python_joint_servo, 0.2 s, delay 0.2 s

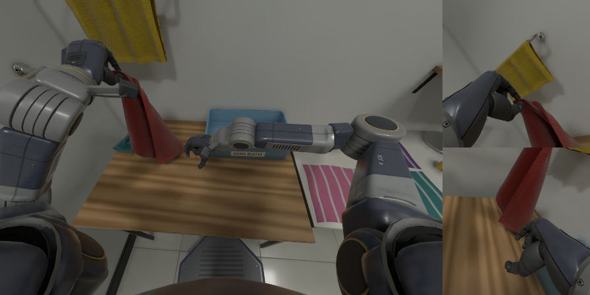R joints 25 83 -95 105 67 -41 47, 407 101 156, -16 31 -94, 68 72 12, 33, tips 15 13 124, 15 80 125, 6 43 74, -10 40 66, -21 39 60. L joints 58 73 -46 130 25 -87 45, 500 274 429, 73 14 -67, -66 -12 -74, 0, tips 17 -39 123, 16 -56 124, 7 -45 63, -11 -43 56, -22 -42 51. Torso joints 500. Base. Head 0 52. Camera 109 1 614, 61 0 -79, 0 -100 0
right.servo_j([0.434, 1.457, -1.666, 1.837, 1.162, -0.710, 0.823])
right.gripper.move(0.033)
right.move_thumb(0.015, 0.013, 0.124)
right.move_index(0.015, 0.080, 0.125)
right.move_middle(0.006, 0.043, 0.074)
right.move_ring(-0.010, 0.040, 0.066)
right.move_little(-0.021, 0.039, 0.060)
left.servo_j([1.018, 1.268, -0.804, 2.266, 0.439, -1.525, 0.786])
left.gripper.move(0.000)
left.move_thumb(0.017, -0.039, 0.123)
left.move_index(0.016, -0.056, 0.124)
left.move_middle(0.007, -0.045, 0.063)
left.move_ring(-0.011, -0.043, 0.056)
left.move_little(-0.022, -0.042, 0.051)
torso.move(0.500)
base.move(0.000, 0.000, 0.000)
head.move(0.000, 0.908)

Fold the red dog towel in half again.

right.servo_j([0.322, 1.552, -1.681, 1.841, 1.095, -0.809, 0.778])
right.gripper.move(0.031)
right.move_thumb(0.015, 0.015, 0.124)
right.move_index(0.015, 0.079, 0.125)
left.servo_j([0.920, 1.337, -0.851, 2.232, 0.325, -1.650, 0.871])
left.move_thumb(0.016, -0.047, 0.120)
left.move_index(0.017, -0.047, 0.121)
left.move_middle(0.007, -0.044, 0.063)
left.move_ring(-0.011, -0.043, 0.055)
left.move_little(-0.022, -0.041, 0.051)
